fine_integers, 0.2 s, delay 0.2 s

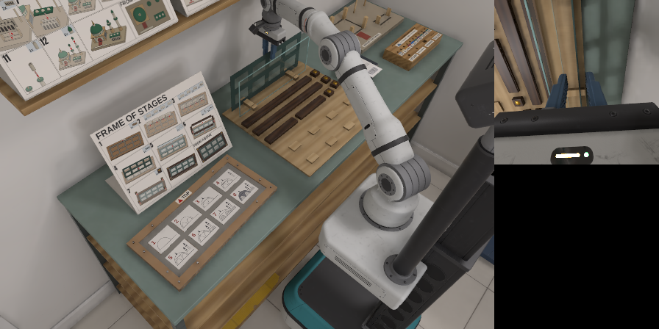R 752 -222 175, 0 0 -100, 100 0 0, 26. Base. Camera -80 797 1129, 42 -46 -78, -72 -69 2
75171,-22209,17471,22193,22197,-51,2644,0,0,0

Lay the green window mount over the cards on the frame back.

75133,-22145,17416,22291,22101,-54,44,-8,0,0
